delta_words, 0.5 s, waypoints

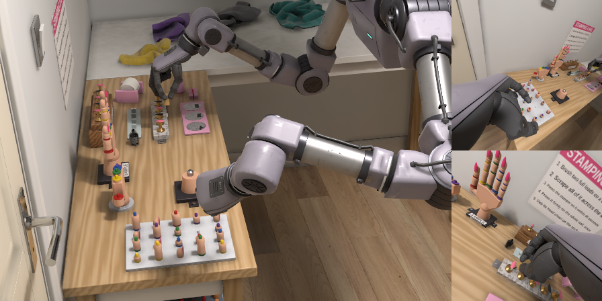R -200 827 1877, -8 100 -5, -99 -8 -11, 4, tips 14 37 124, 21 52 125, 5 59 126, -12 43 56, -28 40 51. L -36 767 1259, 20 69 70, 98 -16 -13, 23, tips 15 -20 125, 23 -73 125, 5 -43 74, -11 -40 66, -27 -38 59. Base. Camera 949, -2 47 88, 100 5 0

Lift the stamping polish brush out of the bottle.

R left 86 near 53 tipaway 8 tipleft 1 close 4t502521492i500496498m500481490r500499501l500499501 L away 1 tipaway 0 open 1t499500499i500500500m500500500r500500500l500500500 B500500500
